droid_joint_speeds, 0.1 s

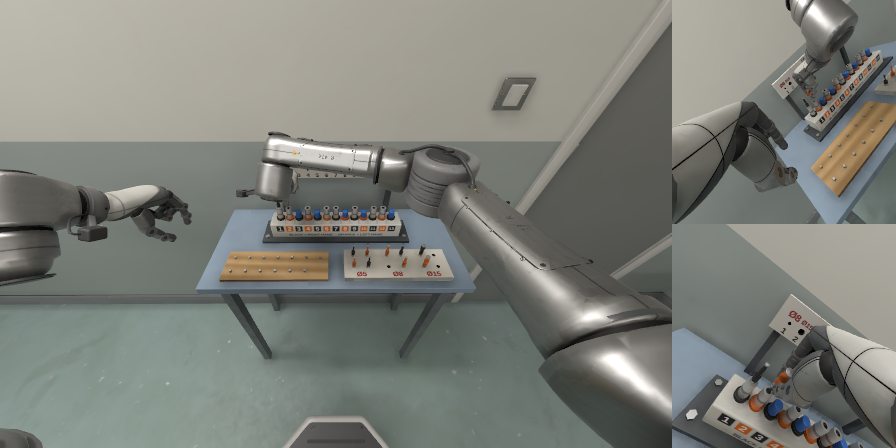R joints 88 13 -73 70 -145 75 -99, 723 161 148, 28 2 -96, 96 1 28, 1, tips 17 38 134, 17 61 135, 7 49 68, -11 46 60. L joints 43 112 -60 142 41 -26 64, 507 363 230, 20 -7 -98, -92 33 -21, 18, tips 15 -27 134, 17 -75 136, 7 -47 80, -11 -44 71. Torso joints 724. Base. Head 0 43. Camera 138 4 595, 72 0 -69, 0 -100 0

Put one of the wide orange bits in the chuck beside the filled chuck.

[-0.06, 0.06, 0.00, 0.09, -0.03, -0.10, 0.08, 1.00, 0.000, 0.000, 0.000, 0.000, 0.000, 0.000, 0.000, 0.000, 0.000, 0.000, 0.000, 0.000, 0.00, 0.00, 0.00, 0.00, 0.00, 0.01, 0.00, 0.82, 0.000, 0.000, 0.000, 0.000, 0.000, 0.000, 0.000, 0.000, 0.000, 0.000, 0.000, 0.000, 0.000, 0.000, 0.000, 0.00, 0.00, 0.00]
